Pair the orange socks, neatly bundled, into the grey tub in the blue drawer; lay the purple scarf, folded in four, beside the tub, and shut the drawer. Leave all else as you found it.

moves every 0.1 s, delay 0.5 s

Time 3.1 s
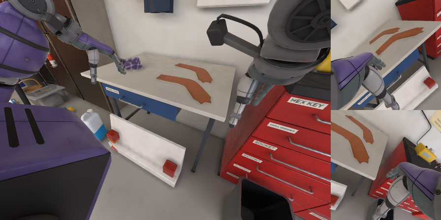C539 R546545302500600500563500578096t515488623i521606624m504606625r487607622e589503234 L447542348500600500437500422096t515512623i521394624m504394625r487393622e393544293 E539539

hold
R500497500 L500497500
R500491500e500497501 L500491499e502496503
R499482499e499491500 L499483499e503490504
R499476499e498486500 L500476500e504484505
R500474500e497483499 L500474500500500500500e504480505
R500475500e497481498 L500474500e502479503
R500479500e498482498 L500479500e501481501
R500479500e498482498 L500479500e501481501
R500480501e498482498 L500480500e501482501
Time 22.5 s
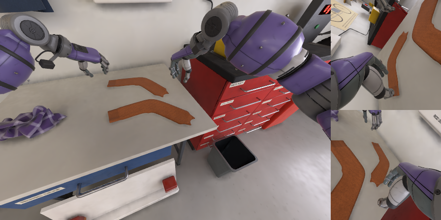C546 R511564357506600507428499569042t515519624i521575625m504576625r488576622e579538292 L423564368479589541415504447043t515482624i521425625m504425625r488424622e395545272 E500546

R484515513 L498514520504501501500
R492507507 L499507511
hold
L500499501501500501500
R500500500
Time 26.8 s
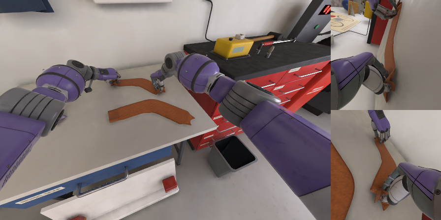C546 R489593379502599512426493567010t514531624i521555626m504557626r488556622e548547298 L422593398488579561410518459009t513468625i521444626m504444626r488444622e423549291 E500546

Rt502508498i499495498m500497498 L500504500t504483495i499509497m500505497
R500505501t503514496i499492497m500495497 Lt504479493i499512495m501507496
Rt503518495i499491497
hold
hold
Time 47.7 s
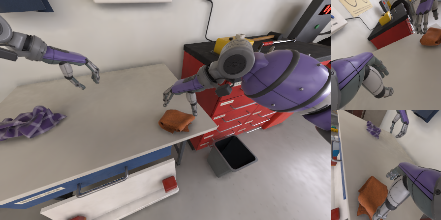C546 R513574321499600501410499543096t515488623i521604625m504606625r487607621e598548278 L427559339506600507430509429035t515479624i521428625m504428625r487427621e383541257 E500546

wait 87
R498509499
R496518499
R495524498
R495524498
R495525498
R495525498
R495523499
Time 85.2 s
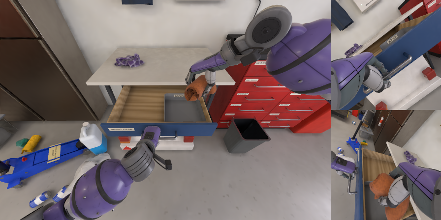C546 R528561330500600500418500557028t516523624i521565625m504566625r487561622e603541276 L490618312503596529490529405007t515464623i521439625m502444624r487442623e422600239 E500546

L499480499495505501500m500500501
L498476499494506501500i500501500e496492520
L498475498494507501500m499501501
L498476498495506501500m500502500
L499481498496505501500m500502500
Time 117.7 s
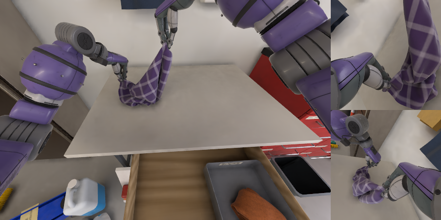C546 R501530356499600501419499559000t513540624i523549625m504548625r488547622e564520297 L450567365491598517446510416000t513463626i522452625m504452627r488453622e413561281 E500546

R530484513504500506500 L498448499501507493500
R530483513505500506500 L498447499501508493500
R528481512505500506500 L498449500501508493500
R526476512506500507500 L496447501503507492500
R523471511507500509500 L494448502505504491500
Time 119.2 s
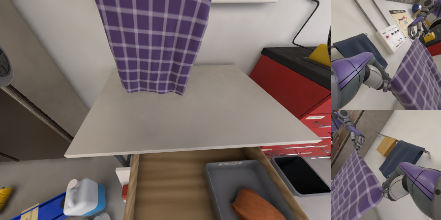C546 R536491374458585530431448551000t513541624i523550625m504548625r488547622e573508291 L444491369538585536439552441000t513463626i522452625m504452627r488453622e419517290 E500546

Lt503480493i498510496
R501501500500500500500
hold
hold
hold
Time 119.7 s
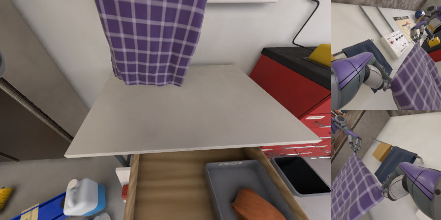C546 R536487375454582534434443548000t514541624i523551626m504548625r488547622e571503290 L443487369542582540441558444000t513461626i522451625m504451626r488453622e420513289 E500546

hold
hold
hold
hold
hold
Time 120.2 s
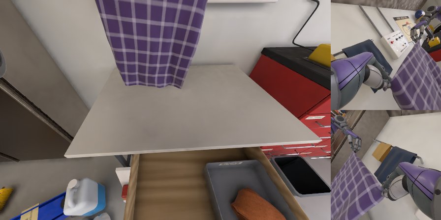C546 R536487375454582534434443548000t514541624i523551626m504548625r488547622e571504290 L443486369542582540441558444000t513461625i522450625m504451627r488453622e420514289 E500546

hold
hold
hold
hold
hold
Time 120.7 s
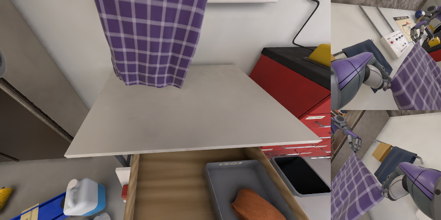C546 R536487375454582534434443548000t514541624i523551626m504548625r488547622e571504290 L443487369541582540441558444000t513461625i522450625m504451627r488453622e419514290 E500546

hold
hold
hold
hold
hold
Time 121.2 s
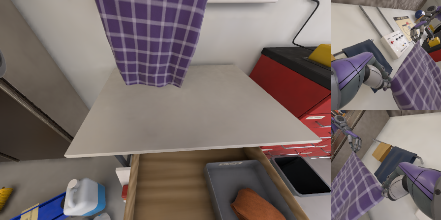C546 R536487375454582534434443548000t514541624i523551626m504548625r488547622e571504290 L443487369541582540441558444000t513461625i522450625m504451627r488453622e419514290 E500546

hold
hold
hold
hold
hold
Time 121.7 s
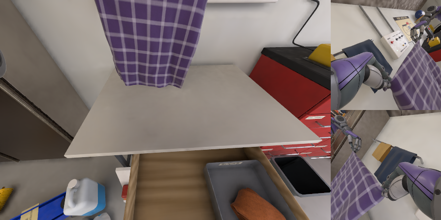C546 R536487375454582534434443548000t514541624i523551626m504548625r488547622e571504290 L443487369541582540441558444000t513461625i522450625m504451627r488453622e419514290 E500546

hold
hold
hold
hold
hold
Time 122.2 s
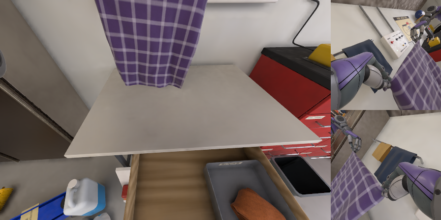C546 R536487375454582534434443548000t514541624i523551626m504548625r488547622e571504290 L443487369541582540441558444000t513461625i522450625m504451627r488453622e419514290 E500546

hold
hold
hold
hold
R502508491499500499500 L500509491499500501500
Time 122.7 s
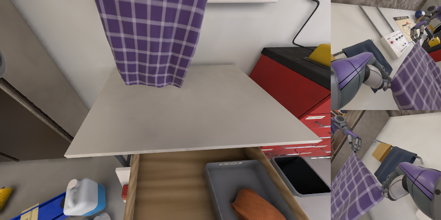C546 R536487375454582534434443548000t514541624i523551626m504548625r488547622e571504290 L443487369541582540441558444000t513461625i522450625m504451627r488453622e419514290 E500546

R503517481e537535497 L500517480498500501500
R504527470498500498500e546546492 L501527470498500502500
R503533462497500497500 L503532463497500503500
R502537458497500497500 L502538459497500503500e475548486
R502540459497499497500 L502539459496501503500
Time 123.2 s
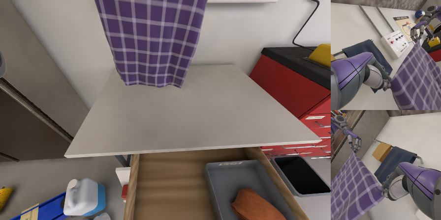C546 R536487375454582534434443548000t514541624i523551626m504548625r488547622e571504290 L443487369541582540441558444000t513461625i522450625m504451627r488453622e420514289 E500546

R502540461497499497500 L502540461496501503500
R502541463496499496500 L502541463496501503500
R502541464496499496500 L502541464496501503500
R502542464496499496500e527519469 L502541464496501503500
R502542463496499497500 L503542464495501504500
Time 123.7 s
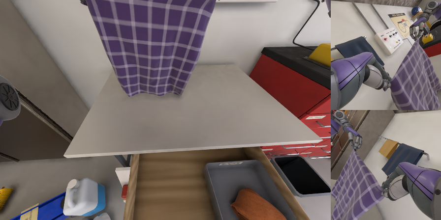C546 R538501358458585533432447551000t514542624i523551626m504548625r488547622e592524285 L444501352538584538439554441000t514461625i522451625m504451627r488453622e410535286 E500546

R502540463496499497500 L503540464495500504500
R502541462496499496500 L503540463495500504500
R502538463496500495500 L502537463496501504500
R502534463495500495500 L502534463495501505500e494522473
R501530463495499494500 L502530463494501505500
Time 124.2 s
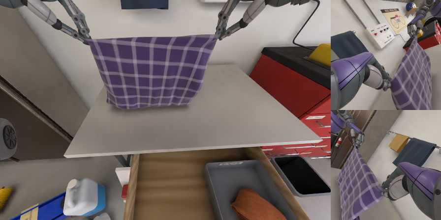C546 R539522340463588529429453552000t514542624i523551626m504548625r488547622e607538272 L445522333534588534437548439000t514461625i522450625m504451627r488453622e401555275 E500546

R501526463495499494500 L503526464494500506500
R501524464494499494500 L503524465494500506500
R502521465494500494500 L503521466494501506500
R502518469495500494500 L502518470494501505500
R501513480 L501512480496500504500m500507496e492499486
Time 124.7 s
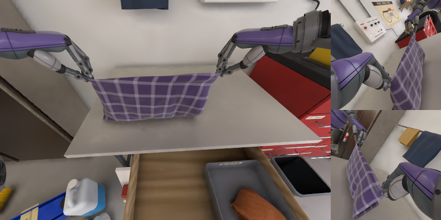C546 R540540321469592524426461555000t514542624i523551626m504548625r488547622e618542254 L446540315528592527434539436000t514461625i522450625m504451627r488453622e396569260 E500546

R500507490498499498500 Le494497491
R500503497
hold
L500502499
hold
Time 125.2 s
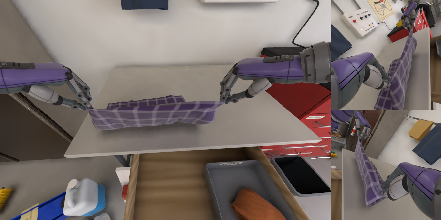C546 R541550304478596517423473557000t514542624i523552626m504548625r488547622e624537240 L448550299520596519431528434000t514461625i522450626m504451627r488453622e393574249 E500546

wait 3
R494505508498500498500 L493505507498501502500
R486509518497500497500 L485508515497501503500
R477513530496500495500e477524554 L478513525495500504500
R474516536496500494500 L474516531494500505500
R474518539496500494500 L474518533495500506500
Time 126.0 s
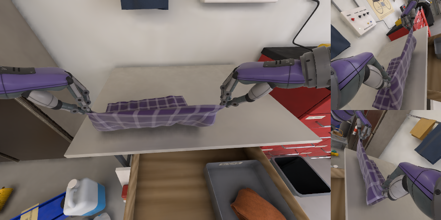C546 R541551303479596516422473557000t514542624i523552626m504548625r488547622e624536238 L448551297519596519431527433000t514460625i522450626m503451626r488453622e392573247 E500546

R478520540496500494500 L478520533495500506500
R484522541496500495500 L484522533496500505500
R489524540497500495500 L489524533496500505500
R494526538497500495500 L493525532497500504500
R497525538498500496500 L496525531497500504500
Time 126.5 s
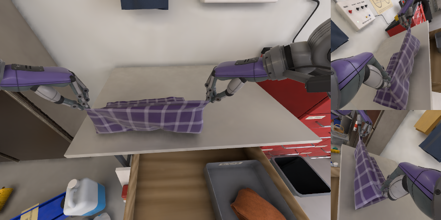C546 R533556314484598511421481558000t514543624i523552626m504548625r488547622e616545258 L440556306515598513429519432000t514460625i522450626m503451626r488453622e391571248 E500546

R499525538498500496500 L498526530497500504500
R499526538498500496500 L498526530497500504500
R500527536498500495500 L498526529498500505500
R500527535498500495500 L498527528498500505500
R500525530 L498525524498500503500
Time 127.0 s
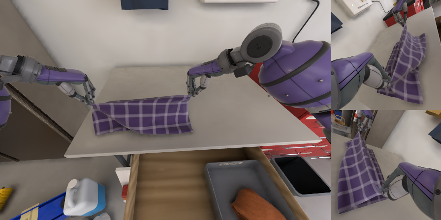C546 R525567334492600504420492559000t514543624i523552626m504548625r488547622e600551275 L432566323507600505428509431000t514460625i522450626m503451626r488453622e392569254 E500546

R500523524 L497523518
R501522518 L498522514
R502523515 L498523512
R502522513 L498523511
R502520511e493502503 L498520509r500499500
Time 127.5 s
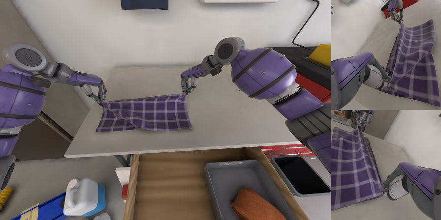C546 R524581355500600499419501559000t515543624i524552626m504548625r488547622e585553286 L431581340501600499427500431000t514460625i522449626m503451626r488453622e400569264 E500546

R502512507t501503498i497494498m500505500r499506501 L498512504t502490496i499504498m501499498r499493501
R502505503t500489500i499508500m500511501r500513501 Lt502506499i499488502m500485501r499482502
Rt500479501i498517499m499521501r499523501 L499505499t501518499i500481499m501482500r499480501
Rt500479501i499518498m500516500r500518500 Lt500521500i499482499m500480499r500482499
Rt500487501i499514499m500514500r501509499 Lt500517500i499486498m500488499r501490498
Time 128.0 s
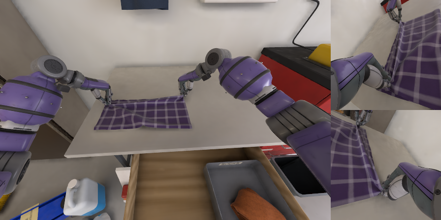C546 R524590363500600499419501559000t515543624i524553626m504548625r488547622e580556288 L431590346501600499427500431000t514460625i522449626m503451626r488453622e403571266 E500546

Rr501505499 Lt500511500i499490499r501494499
Ri500501500 Lt500507500i499494499m500499500
L500500500i500500501r500499500
Lt500499500i500499501r500502500
Lt500491499i500502500m500502499r500504500
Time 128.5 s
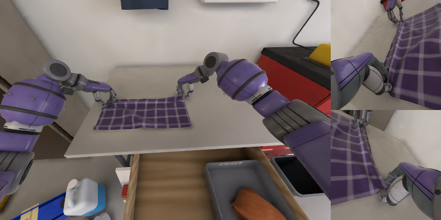C546 R524593365500600499419501559025t515526624i522567626m503565625r487567623e579556288 L430593348500600499428500431024t515472624i522434626m504433626r486433623e403572266 E500546

Lt501485498i500505499m500503499
R500498500 L500499500t501483497i500507499m500504499
R500490500 L500490500t501489498r500501500
R500479500 L500479500t500496500m500503500r500502500
R498471498 L502471501t499513503i500497501m500496501r500496500
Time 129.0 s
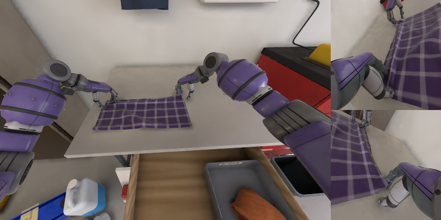C546 R524594365500600499419501559036t515521625i521572625m504572625r488572622e579556288 L430593348500600499427499431041t515482624i521425626m504428625r487428621e403572266 E500546

R494470494500499500500t500498500i500502500m500502500r500503500 L506470500500501500500
R487478486500494500500t500492500i500508500m500508500r500509500 L513477500500505500500t499517502i500491501m500490501r500490500
R480487478500489500500 L520487500500509500500t500512500i500491500m500490500r500490500
R472494469499485501500 L528494501500511500500
R467497464499484501500 L531497501500512500500
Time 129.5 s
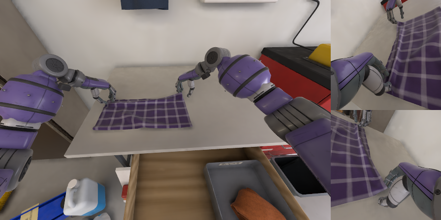C546 R524588365500600499419501559036t515521625i521572625m504572625r488572622e579554289 L430588348500600499427499431018t516465622i521432625m504433624r487432621e403570267 E500546

R465498462500483500500 L534499500500513499500m500499500r500499500
R465499462500483500500e495503501 L534499500500513499500
R465499461499482501500 L534500500500513500500
R465499461499483501500 L534499500500513500500
R465499462499483501500 L534499500500512499500
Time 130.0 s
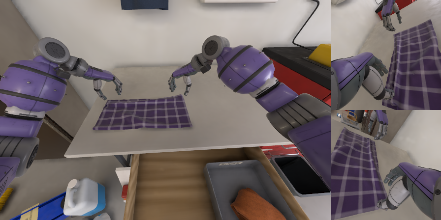C546 R514579354500600499411500545051t515514625i521580625m504580625r488581622e579552289 L440579348500600499419499441050t515486624i521421625m504420625r487420621e406566273 E500546

R464499461500483501500 L535499500500513499500
R467499464500484501500 L532499500500512499500
R469499465499485500500 L530499500500511499500
R475499473499488500500 L524499500500509500500
R483499481500491501500 L516500500501506500500
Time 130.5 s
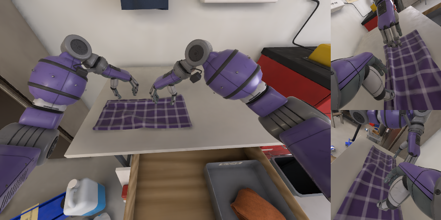C546 R496579333500600499401500516052t515513625i521580625m504580625r488581622e576554290 L458579348500600499408500462052t515486624i521420625m504419625r487419621e415566280 E500546

R491500490 L509500500500503500500
hold
hold
hold
R499508502500502500500 L500508502501502499500
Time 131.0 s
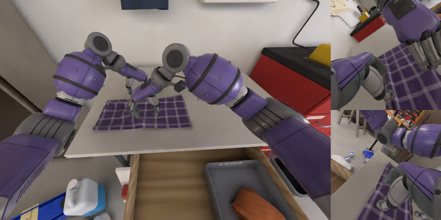C546 R481578317499600499400499490052t515513625i521580625m504580625r488581622e567557292 L473578348501600499402500480052t515486624i521420625m504419625r487419621e425564286 E500546

R498516503500503500500 L501515504501503499500
R497521504500504500500 L502521505500504500500
R497521505500504500500 L502521505500504500500
R497522505500505500500 L502522505501504500500
R497521504500505500500e502507497 L502521505501504500500
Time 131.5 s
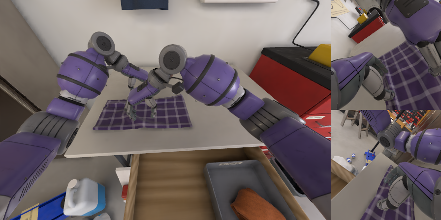C546 R479578315499600499401498488052t515513625i521580625m504580625r488581622e565557292 L474579348501600499402501482052t515486624i521420625m504419625r487419621e426563287 E500546

R498520503501504500500 L502519505501504500500
R498517504501504500500t500505500i500498500m500497500r500497500 L501516504501504500500t500497500i500503500m500503500r500503500
R498510502t500507500i500495500m500495500r500495500 L500510503t500495500i500505500m500505500r500505500
Rt500507500m500495500 Li500505500m500505500
Rt500506500i500495500m500495500r500495500 Li500505500m500505500r500505500
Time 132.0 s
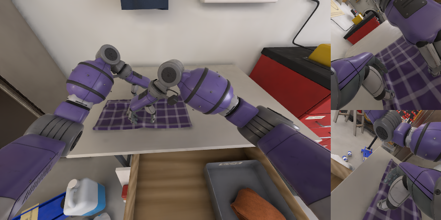C546 R478589317499600499400499496052t515513625i521580625m504580625r488581622e565562291 L475589351502600500401502489052t515486624i521420625m504419625r487419621e428566286 E500546

Rt501506500i500496500m500495500r500495500 Lt499496500i500505500m500505500r500505500
Ri500496500m500495500r500495500 L500504500500500499500t499496500i500505500m500505500r500505500
Ri500496500m500495500r500495500 Lt499496500i500505500m500505500r500505500
Rt500506499i500496500m500495500r500495500 Lt500495500i500505500m500505500r500505500
R500505501499500502500i500496500m500495500r500495500 L500505501499500499500i500505500m500505500r500505500
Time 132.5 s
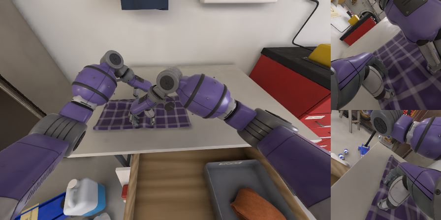C546 R477593319499600500400499500045t515515625i521576625m504576625r488576622e565564290 L475594352501600501400501493045t516485624i521425625m504424625r487424621e430566287 E500546

Rt500506500i500496500m500495500r500495500 Lt500495500i500506500m500505500r500505500
Rt500505500i500496500m500495500r500495500 Lt500495500i500506500m500505500r500505500
Ri500496500m500495500r500495500 L500505500500500499500t500495500i500506500m500505500r500505500
Rt500506500i500496500m500495500r500495500 L499505500500500498500t500495500i500506500m500505500r500505500
R500505500500500502500i500496500m500495500r500495500 Lt500495500i500506500m500505500r500505500
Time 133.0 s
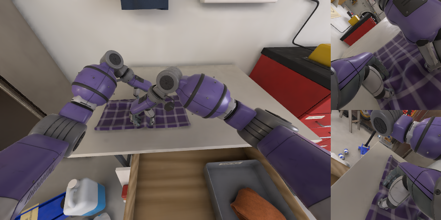C546 R477593319499600500400499500036t515518624i521569625m504568625r488569622e565563290 L475593352502600501400502493035t515482624i521432626m504432625r487432621e430566287 E500546

Rt501506500i500496500m500495500r500495500 Lt501495500i500506500m500505500r500505500
Rt501506500i500496500m500495500r500495500 L500505500499500498500t501494500i500507499m500505500r500505500
Rt501506500i500496500m500494500r500495500 Lt501494500i500507499m500505500r500505500
R500506500t501506500i500496500m500494500r500495500 Lt500494500i500506499m500505500r500505500
Rt501507500i500495500m500494500r500495500 Lt500494500i500505500m500505500r500505500
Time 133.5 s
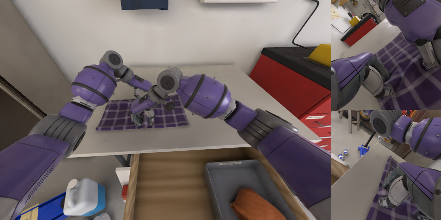C546 R477593319498600500400498500025t514522624i521563625m504561625r488561622e565564290 L475593352503600501400503493023t514478624i521440626m504440625r487439622e430566287 E500546

Rt501507500i500495500m500494500r500495500 Lt500494500i500504500m500505500r500505500
R500506500499499501500t501502500i500495500m500494499r500495500 Lt501494500i500504499m500506500r500505500
Ri500494500 Lt501494500r500504500
Ri500494499 Lt501496499m500501499
R500506500500500501500i500493498 Lt501489497i500505498m500503498
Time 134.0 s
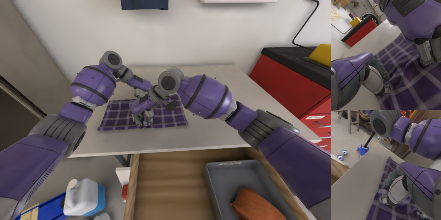C546 R477593319497600500400497500012t514528625i521557625m504553626r488553622e566564290 L475593352504600501400504493008t514472624i521449625m504447626r487447622e430566287 E500546

Rt501510498i499496498m501497498 Lt502483496i499508497m501504498
Rt501516497i499495498m501496498 Lt502482495i499509496m501505498
R501506500499500500500t502519495i499494498m501495498
Lt502483495
R500506500t502516495i499493497
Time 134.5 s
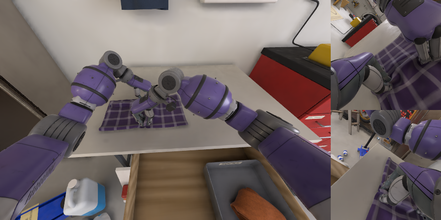C546 R477593319496600500400496500006t514528625i521551626m503548626r488548622e566564290 L475593352504600501400504493001t514468625i521452625m504452625r487453622e430566287 E500546

Rt502517495
R500498500 L499497500
R500486500 L499485500
R500471500 L499471500
R500461500 L500461499
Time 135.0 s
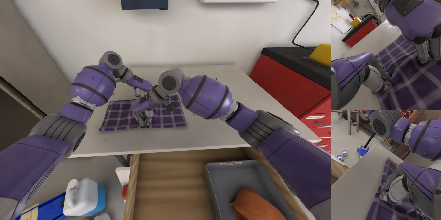C546 R477593319496600500400496500000t515532624i521547625m504547626r488548622e566564289 L476593352505600501400505493000t515465625i522451625m504453625r487453622e430567287 E500546

R500458499 L500458498
R500458498 L500458498
R500458496 L500458496
R500456493 L501456493
R500454490e498473507 L501454490e492476505
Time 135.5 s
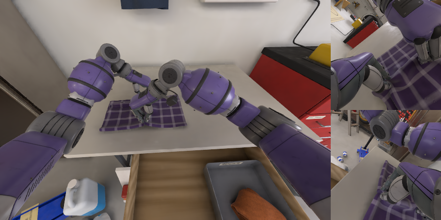C546 R477585318496600500400496500000t515534624i520548625m504548626r488548622e566562290 L475586352505600501400505493000t515465625i523452625m504453626r487453622e430564287 E500546

R501453488 L501453487e486471503
R501453486 L500453486e486469502
R500454486 L500455485e488468502
R500461488 L500462488e490472500
R501470491 L500470491e492477499
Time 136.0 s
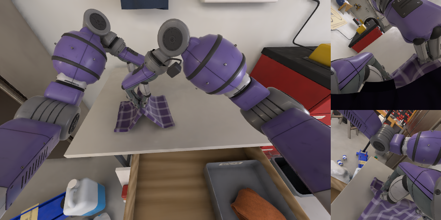C546 R477563316496600500400496500000t515534624i520548625m504548626r488548622e564551295 L476563350505600501400505493000t515465625i523452625m504453626r487453622e430554292 E500546

R500483495 L500482495e495485499
R500493498 L500492498
hold
hold
hold
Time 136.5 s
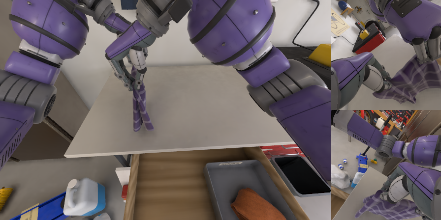C546 R477541310496600500400496500000t515534624i520548625m504548626r488548622e562537298 L476541343504600501400505493000t515465625i523452625m504453626r487453622e423539293 E500546

hold
hold
hold
hold
hold
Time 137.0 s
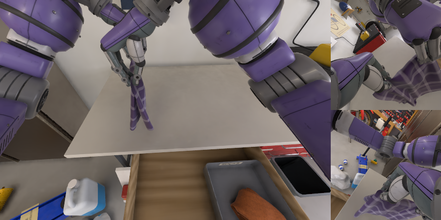C546 R477538309496600499400496500000t515534624i520548625m504548626r488548622e561534298 L476538342505600501400505493000t515465625i523452625m504453626r487453622e422535293 E500546

hold
hold
hold
hold
hold
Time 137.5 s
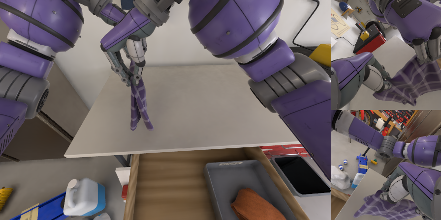C546 R477538309496600499400496500000t515534624i520548625m504548626r488548622e561534298 L476538342505600501400505493000t515465625i523452625m504453626r487453622e422535293 E500546

hold
hold
hold
hold
hold
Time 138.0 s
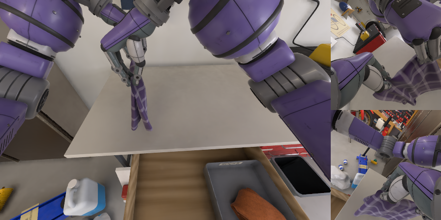C546 R477538309496600499400496500000t515534624i520548625m504548626r488548622e561534298 L476538342505600501400505493000t515465625i523452625m504453626r487453622e422535293 E500546

hold
B497500500
B487499502
B474498504
B460498506
L501498495 B449497507
B440497508
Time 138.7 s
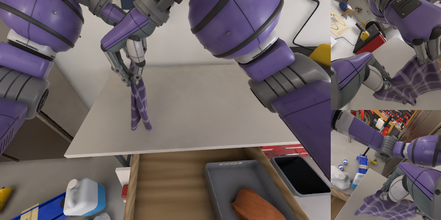C546 R477538309496600499400496500000t515534624i520548625m504548626r488548622e561534298 L476538342505600501400505493000t515465625i523452625m504453626r487453622e422535293 E500546

B436496509
L500499499 B435496509
B437496509
B443497508
B452498507
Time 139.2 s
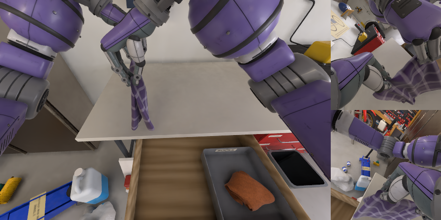C546 R477538309496600499400496500000t515534624i520548625m504548626r488548622e561534298 L476538342505600500400505493000t515465625i523452625m504453626r487453622e422535292 E500546

B462498505
B475499503
B488499501
hold
hold
